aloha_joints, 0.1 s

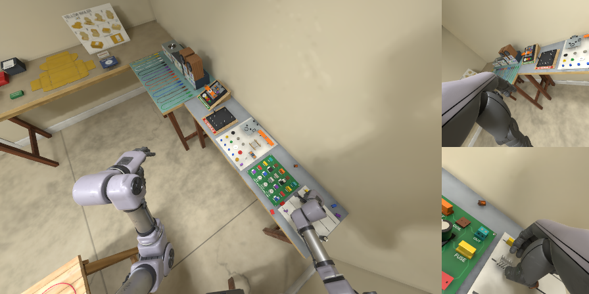R joints -28 22 96 -19 -56 83, 274 -482 61, 0 0 -100, 49 -87 0, 24, tips 15 27 124, 22 67 125, 5 67 125, -11 40 66, -27 37 59. L joints 8 -1 139 2 -106 -9, 427 264 373, 6 6 -100, -99 15 -5, 96, tips 15 12 123, 26 -105 124, 5 -106 125, -16 -106 122, -40 -102 103. Torso joints 738. Base. Head -6 64. Camera 221 -6 930, 43 -4 -90, -10 -100 0
[0.137, -0.017, 2.422, 0.030, -1.856, -0.161, 1.00, 0.015, 0.012, 0.123, 0.026, -0.105, 0.124, 0.005, -0.106, 0.125, -0.016, -0.106, 0.122, -0.040, -0.102, 0.103, -0.486, 0.383, 1.670, -0.334, -0.976, 1.441, 0.25, 0.015, 0.027, 0.124, 0.022, 0.067, 0.125, 0.005, 0.067, 0.125, -0.011, 0.040, 0.066, -0.027, 0.037, 0.059, 0.738, 0.000, 0.000, 0.000, -0.099, 1.122]

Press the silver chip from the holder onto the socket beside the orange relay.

[0.137, -0.016, 2.422, 0.031, -1.857, -0.160, 1.00, 0.015, 0.012, 0.123, 0.026, -0.105, 0.124, 0.005, -0.106, 0.125, -0.016, -0.106, 0.122, -0.040, -0.102, 0.103, -0.463, 0.360, 1.624, -0.362, -0.946, 1.453, 0.26, 0.015, 0.027, 0.124, 0.022, 0.067, 0.125, 0.005, 0.067, 0.125, -0.011, 0.040, 0.066, -0.027, 0.038, 0.059, 0.738, 0.000, 0.000, 0.000, -0.099, 1.122]
